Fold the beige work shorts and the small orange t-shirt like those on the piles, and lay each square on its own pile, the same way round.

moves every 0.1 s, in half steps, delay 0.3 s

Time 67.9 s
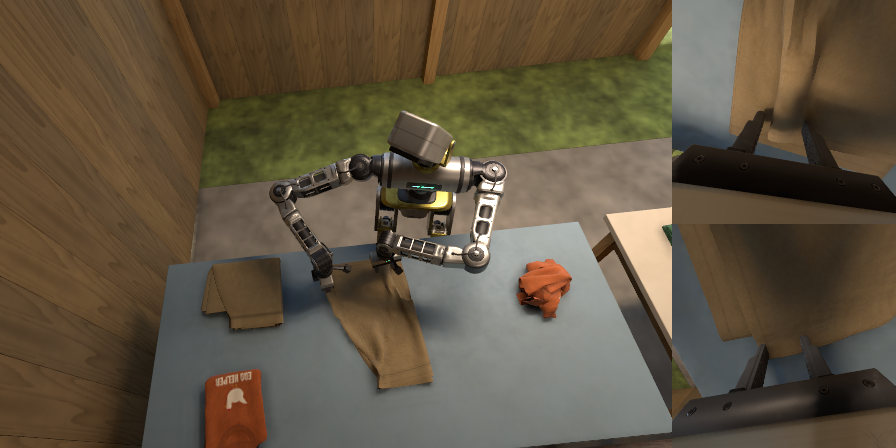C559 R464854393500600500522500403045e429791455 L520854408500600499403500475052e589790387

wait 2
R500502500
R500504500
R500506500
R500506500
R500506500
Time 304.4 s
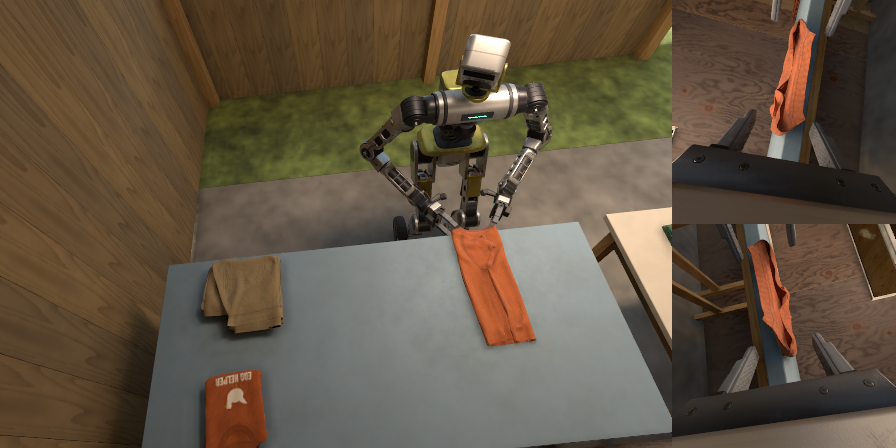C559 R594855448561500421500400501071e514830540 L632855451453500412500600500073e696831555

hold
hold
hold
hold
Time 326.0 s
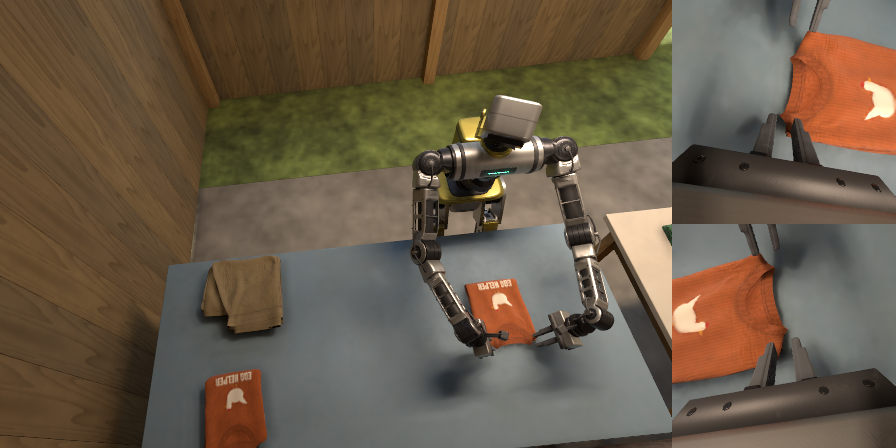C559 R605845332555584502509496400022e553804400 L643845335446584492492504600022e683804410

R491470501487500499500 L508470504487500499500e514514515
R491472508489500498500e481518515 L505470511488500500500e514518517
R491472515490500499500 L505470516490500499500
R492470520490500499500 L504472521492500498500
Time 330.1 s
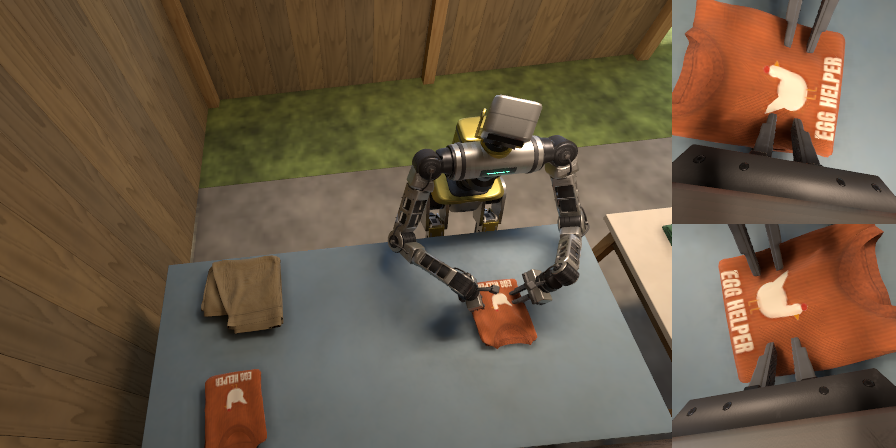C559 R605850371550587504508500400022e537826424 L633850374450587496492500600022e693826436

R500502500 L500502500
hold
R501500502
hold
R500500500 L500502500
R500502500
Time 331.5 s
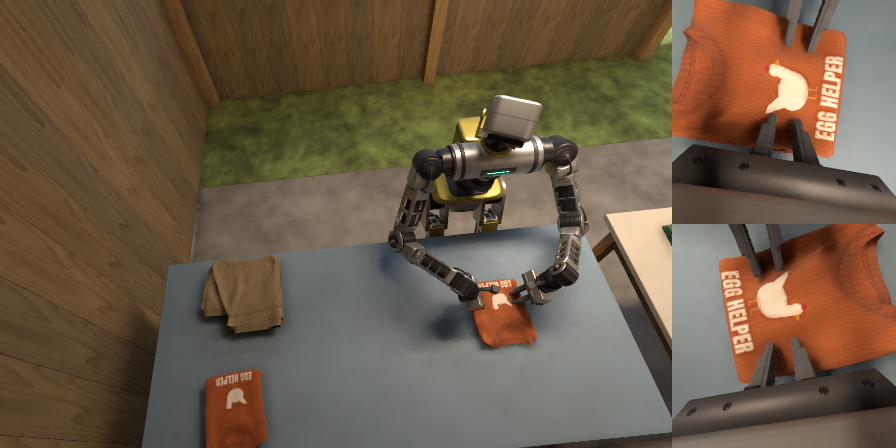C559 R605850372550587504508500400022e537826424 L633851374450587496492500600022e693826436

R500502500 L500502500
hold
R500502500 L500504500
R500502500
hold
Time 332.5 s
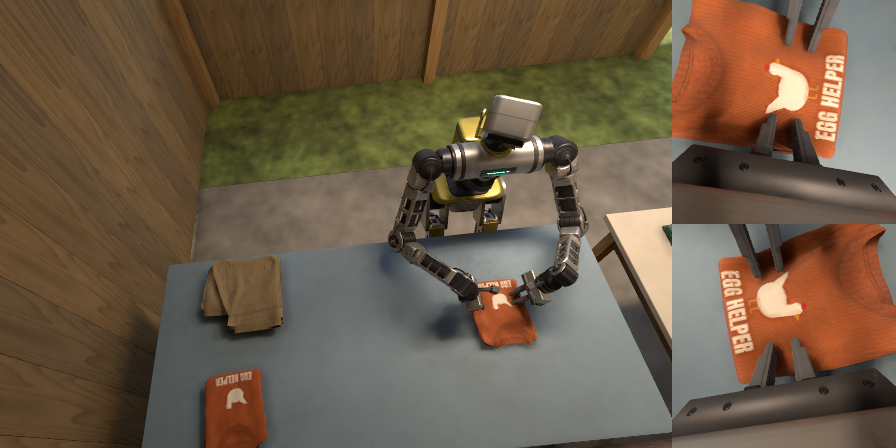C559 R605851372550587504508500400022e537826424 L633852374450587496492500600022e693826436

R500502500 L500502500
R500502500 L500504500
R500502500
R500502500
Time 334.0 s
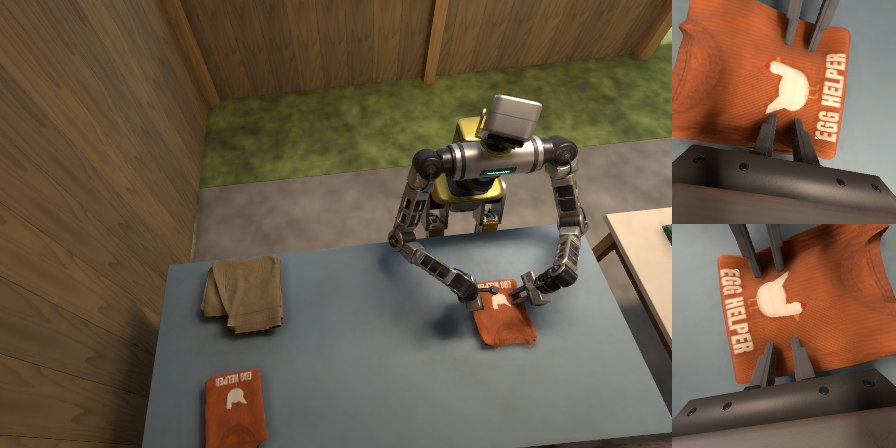C559 R605852372550587504508500400022e536826425 L633853374450587496492500600022e693826437

R499498503 B464500500
B475500500
hold
hold
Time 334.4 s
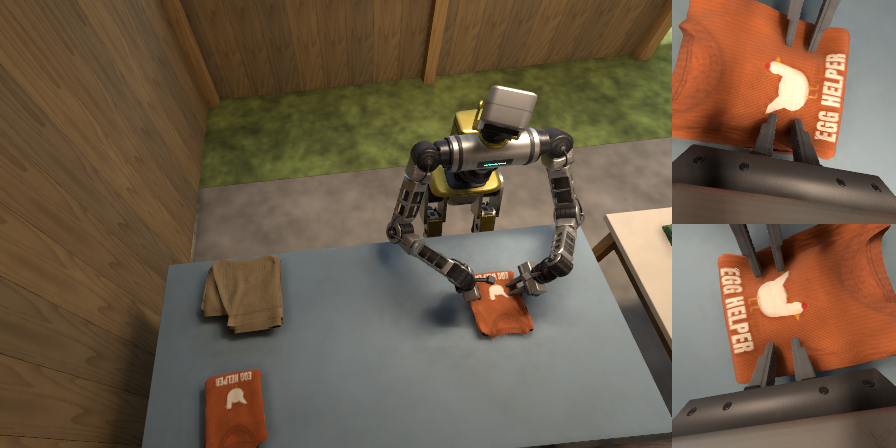C559 R604852383550587504508500400022e536826434 L632853385450587496492500600022e693826446

hold
hold
hold
hold
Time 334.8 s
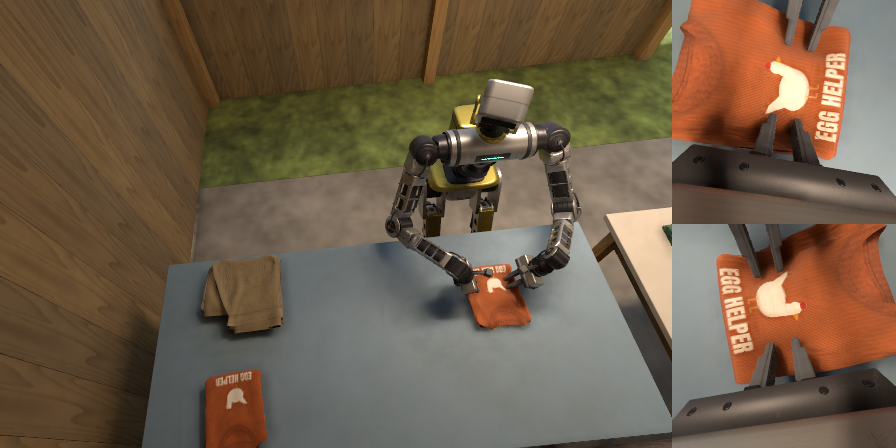C559 R604852387550587504508500400022e535826440 L632853389450587496492500600022e692826453

L500500500
hold
B498500500
B497500500
B497500500
B496500500
B495500500
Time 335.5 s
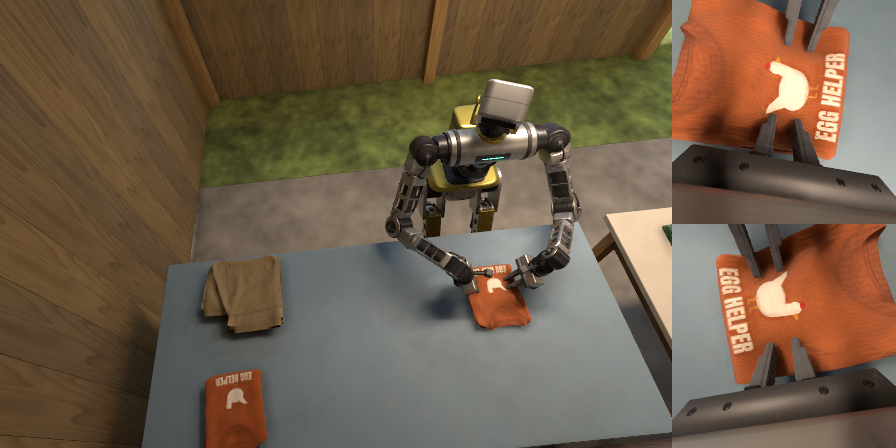C559 R604852387550587504508500400022e535826440 L632853390450587496492500600022e692826452

B494500500
B494500500
B493500500
B492500500
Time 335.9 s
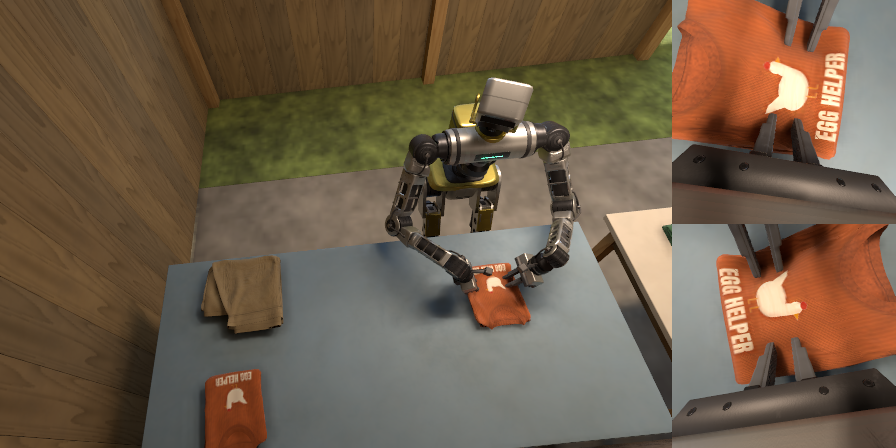C559 R604852389550587504508500400022e535826442 L632853391450587496492500600022e692826454

B492500500
B491500500
B491500500
B490500500
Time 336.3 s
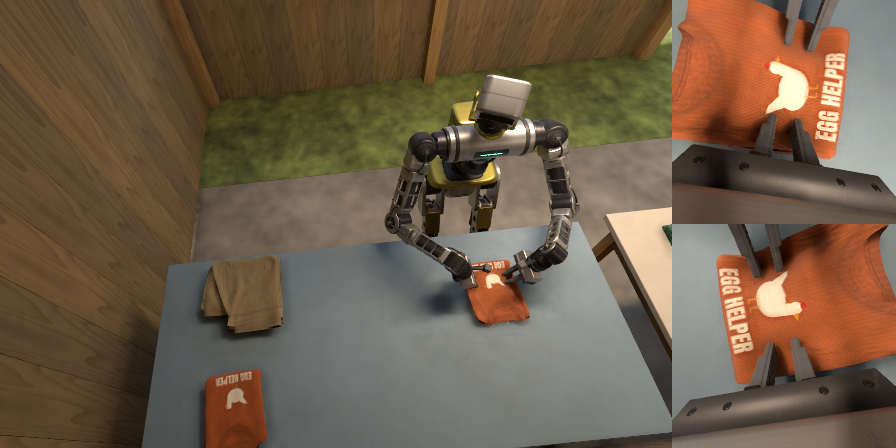C559 R603852391550587504508500400022e535826445 L632853394450587496492500600022e692826457

B490500500
B490500500
B490500500
B490500500
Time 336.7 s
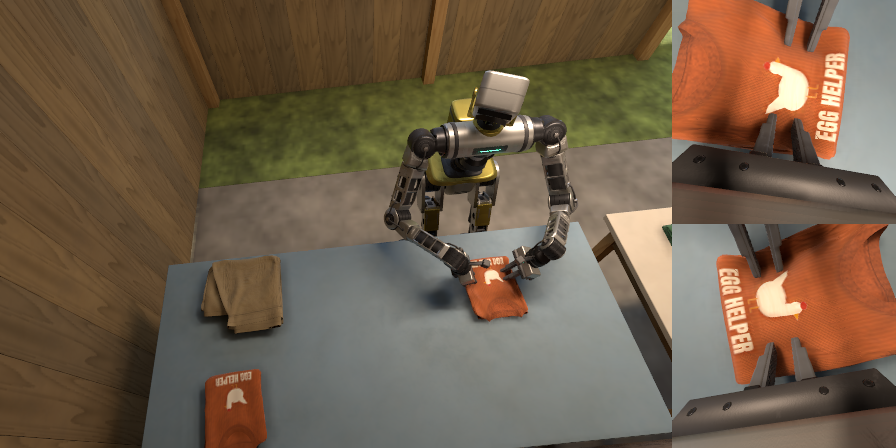C559 R603852396550587504508500400022e534826449 L631853398450587496492500600022e691826461

B489500501
B489500501
B489500500
B490500500
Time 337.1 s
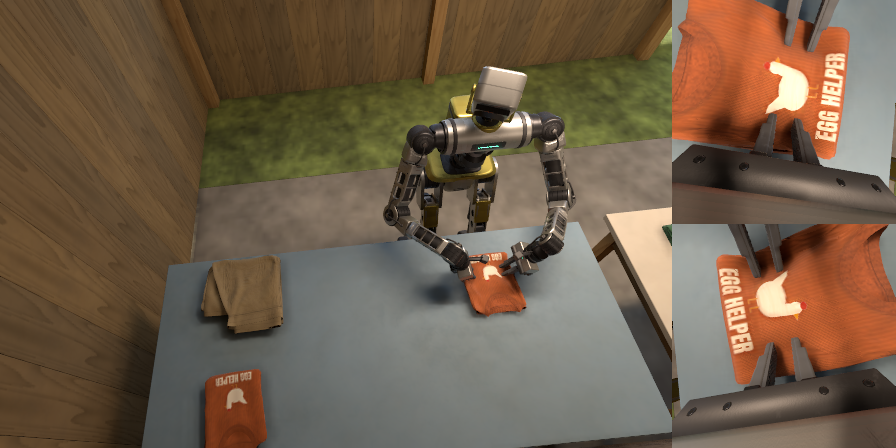C559 R603852400550587504508500400022e534826453 L631853403450587496492500600022e691826466

B490500500
B490500500
B491500500
B491500500
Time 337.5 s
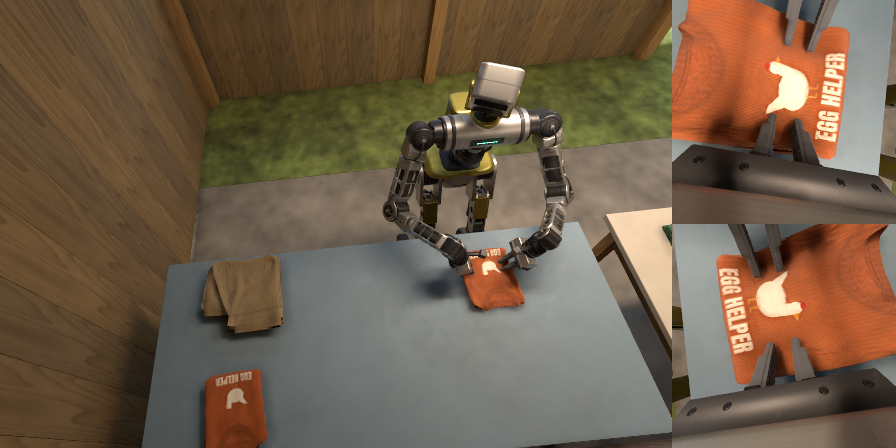C559 R602852405550587504508500400022e534826458 L631853408450587496491500600022e691826471

B492500500
B492500500
B493500500
B493500500
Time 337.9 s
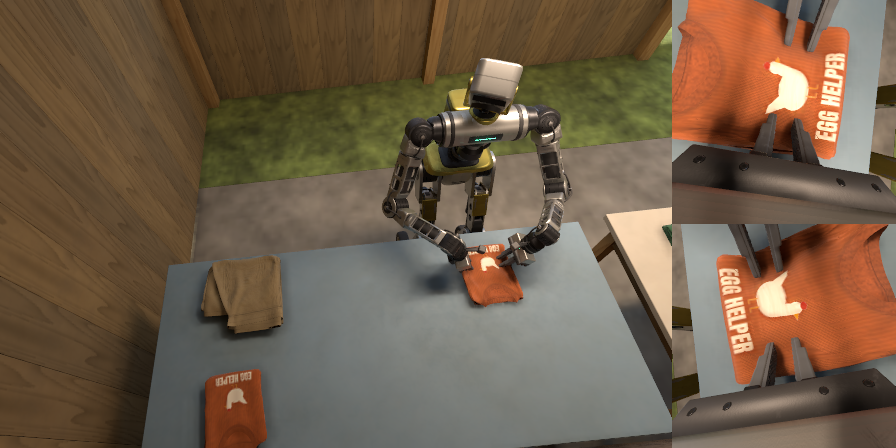C559 R602852409550587504508500400022e533826462 L630853412450587496491500600022e690826475

B494500500
B495500500
B496500500
B496500500
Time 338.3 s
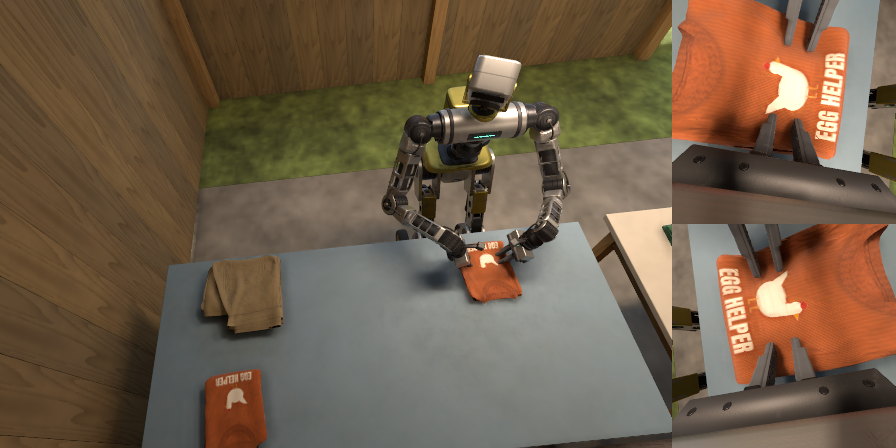C559 R602852413550587504508500400022e533826466 L630853415450587496491500600022e690826478

B497500500
B498500500
hold
hold
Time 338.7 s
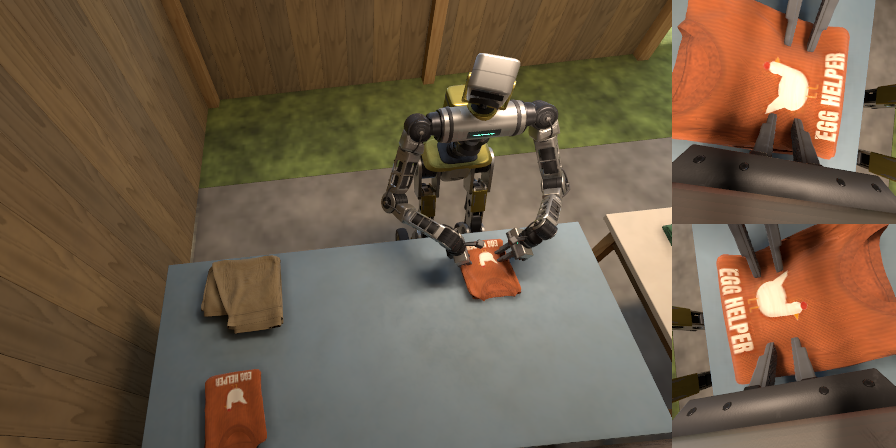C559 R602852415550587504508500400022e533826468 L630853417450587496491500600022e690826480

B499500500
B497500500
B496500500
B496500500
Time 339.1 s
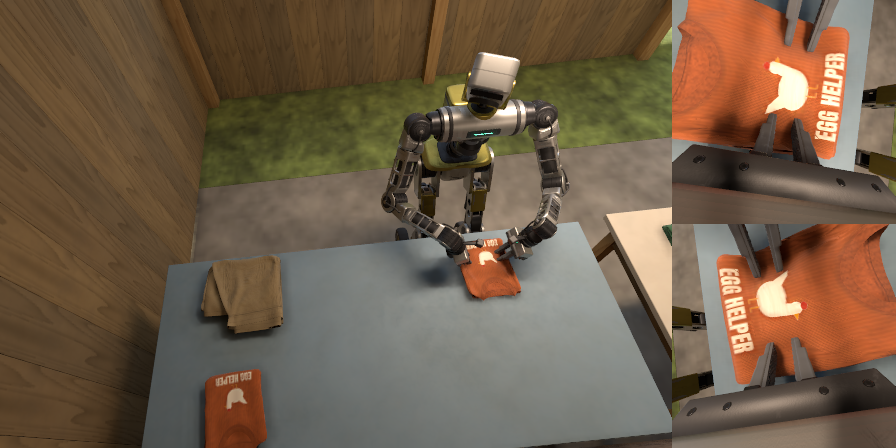C559 R602852415550587504508500400022e533826468 L630853418450587496491500600022e690826481

B495500500
B493500500
B492500500
B492500500
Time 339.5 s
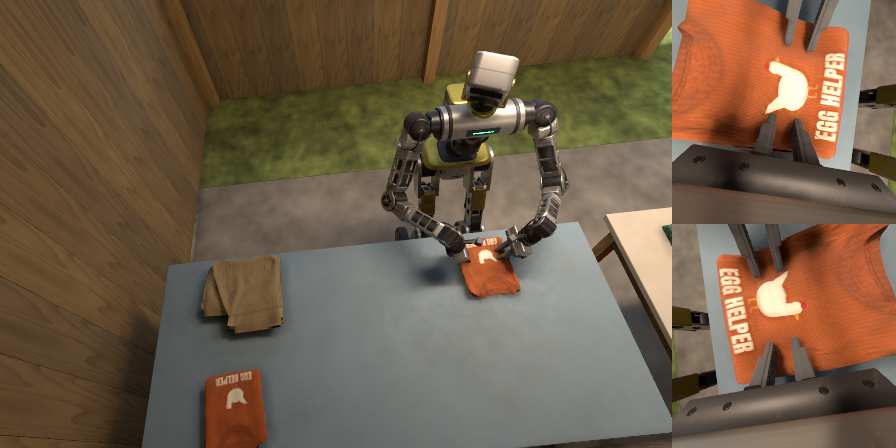C559 R601852417550587504508500400022e533826470 L630853419450587496491500600022e690826482

B492500500
B491500500
B490500500
B489500500
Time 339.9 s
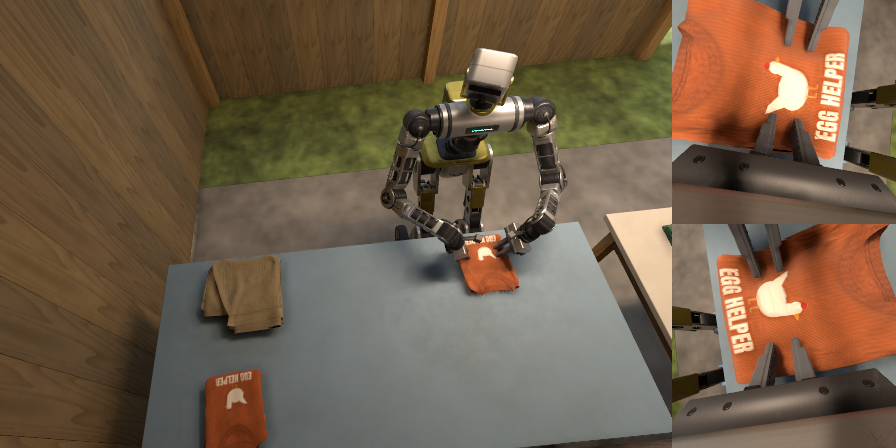C559 R601852420550587504508500400022e532826473 L629853423450587496491500600022e690826485

B489500500
B490500501
B490500501
B490500500
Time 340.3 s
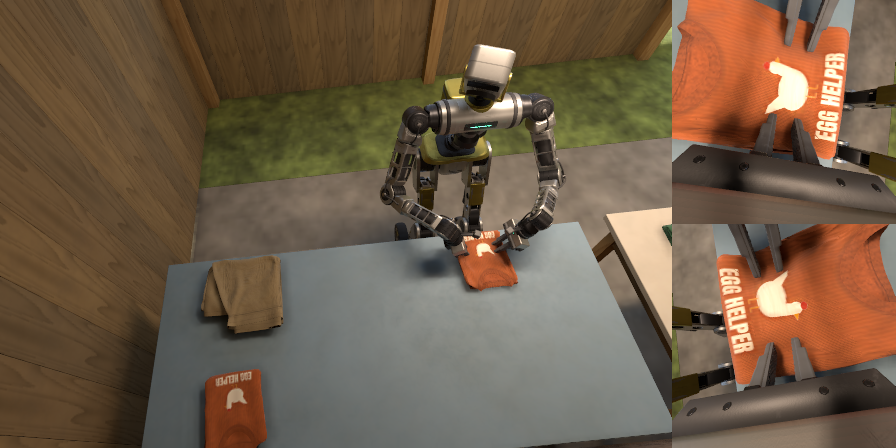C559 R601852424550587504508500400022e532826477 L629853427450587496491500600022e689826490

B491500500
B491500500
B492500500
B493500500
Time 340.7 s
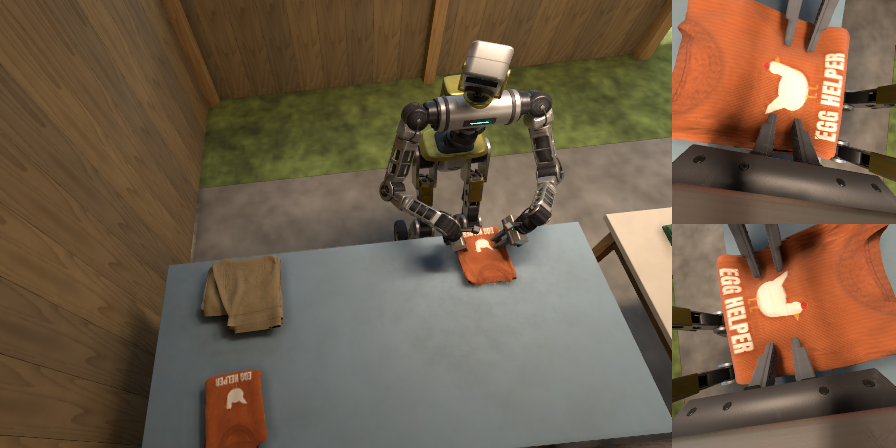C559 R601852429550587504508500400022e532826482 L629853431450587496491500600022e689826494

B493500500
B494500500
B495500500
B497500500
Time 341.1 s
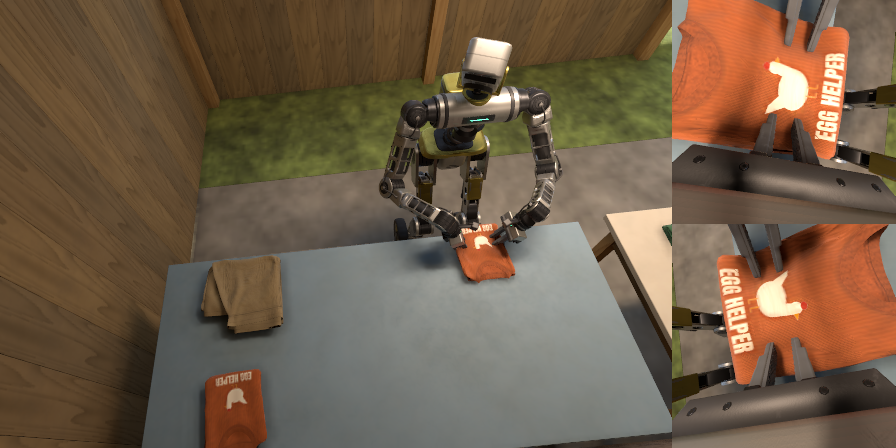C559 R600852433550587504508500400022e532826485 L628853435450587496491500600022e689826498

B498500500
hold
hold
hold
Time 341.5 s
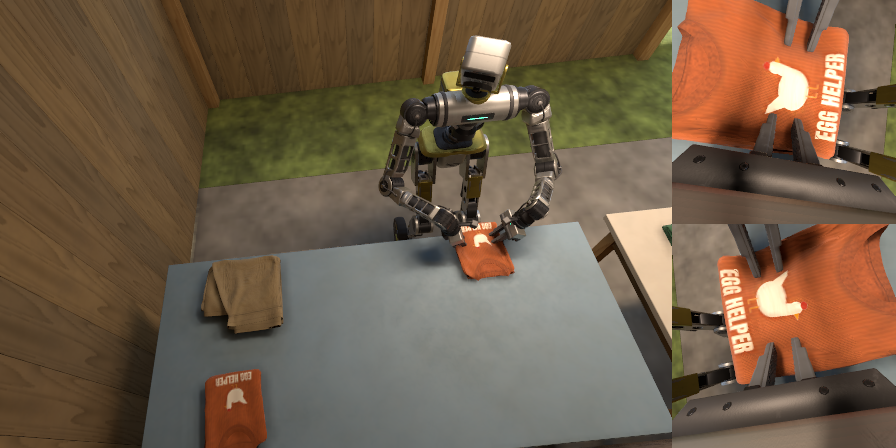C559 R600852435550587504508500400022e531826487 L628853437450587496491500600022e688826500

L500500500
R500496500 L500496500
R500486500497500499500 L500486500496500501500
R500476500493500497500 L500474500493500500500
R498472501492500498500 L500470500491500501500
R499472503492500498500 L501470502491500501500
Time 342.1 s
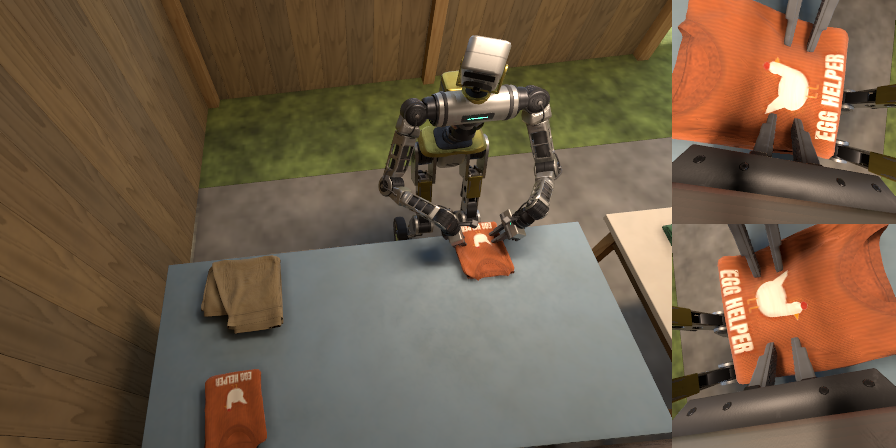C559 R600852435550587504508500400022e531826487 L628853437450587496491500600022e688826500

R499474503492500498500 L501472504491500501500
R499478506489500498500 L501476504489500502500
R497480507482498495500 L500480507482502502500
R495482511477498491500 L502482511477502501500
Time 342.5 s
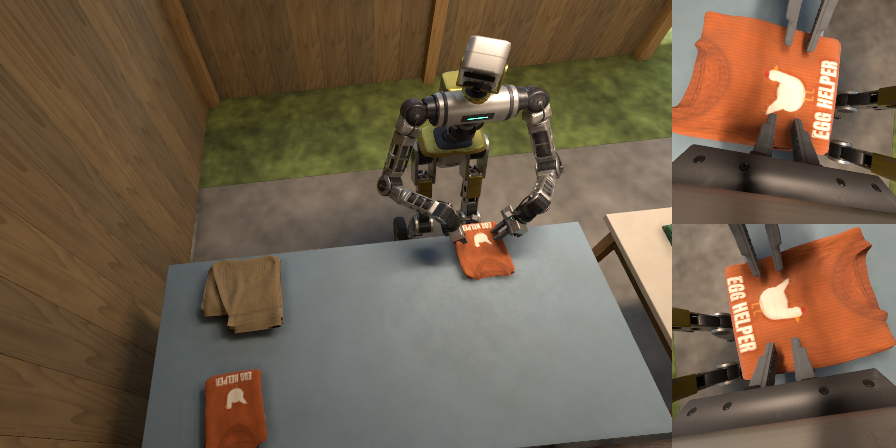C559 R600847435551586500508495400022e530826488 L628847438450586491491505599022e690826501

R490484518475498490500 L505482518473502503500
R488484525471498493500e467514552 L505484526469502504500e523514557
R486484530470498491500 L506484532469502504500e522514567
R486486533470498491500 L507484536469502504500
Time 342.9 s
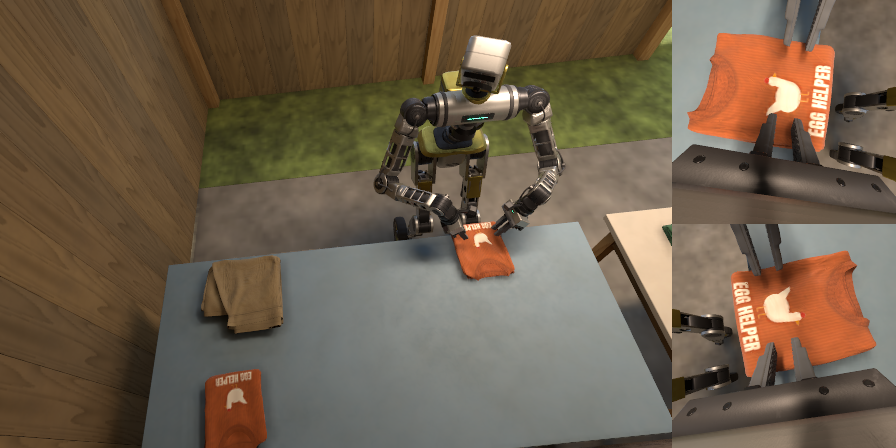C559 R599842437554583488508481402022e526827491 L629842439449584480492519598022e693826505

R485488536470498491500 L506488539469504504500
R487490535468498492500 L507490536468502502500
R489494531467498493500 L505494533467500500500
R490498528468498495500 L504498528467500500500
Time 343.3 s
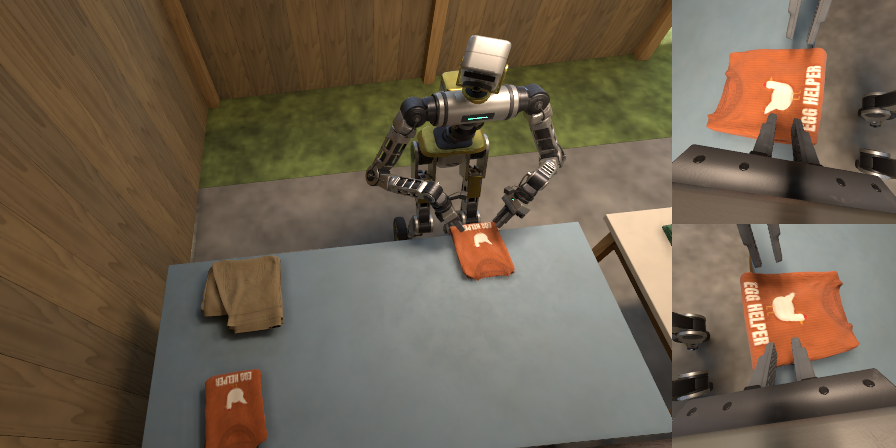C559 R596838443560575471508459409022e517829505 L630838446446575462493541591022e699829519

R490504525466500496500 L503504527467500498500
R490510525466502496500 L503510527466500496500
R492514527467502498500e494492590 L501514528466498496500e492492589
R495516525466502499500e509494594 L503518527466498496500e477494592
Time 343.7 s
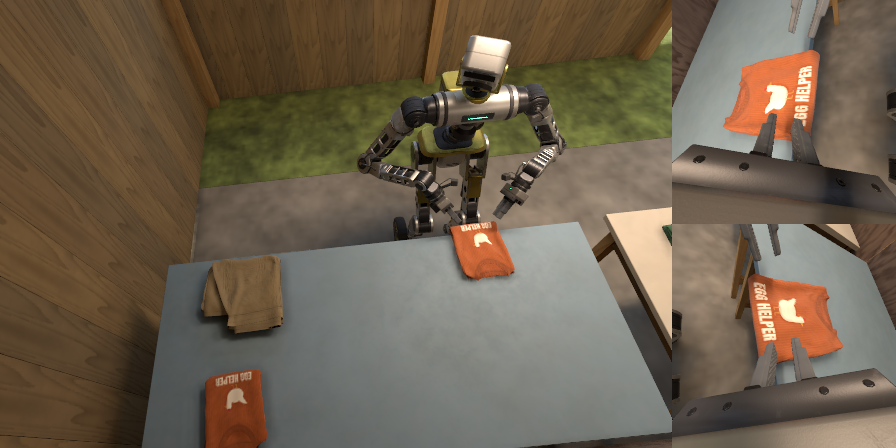C559 R594837450563564457507440421022e509828521 L631837453445564447493560579022e704828536

R495520522466502499500e517492592 L503520522466498496500e467492589
R493522519467502498500e518488582 L503522519468498495500e463490579
R494520516467502498500e518488567 L502520518468498495500e465490566
R496520512470504498500e518490553 L502520513469496496500e467490552
